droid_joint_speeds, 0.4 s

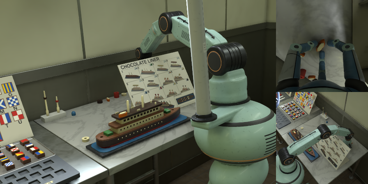R joints 10 60 63 2 51 -141, 625 -116 835, 1 1 -100, -63 77 0, 32, tips 0 -23 146, 21 12 146, -21 12 147. Torso joints 304. Base. Camera -776 1048 1430, 75 -59 -30, -63 -77 -6

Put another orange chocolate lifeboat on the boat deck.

[0.00, 0.00, 0.00, 0.00, 0.00, 0.00, 0.94, 0.000, 0.018, 0.000, -0.013, -0.006, 0.000, 0.013, -0.008, 0.001, 0.000, 0.000, 0.000, 0.000]
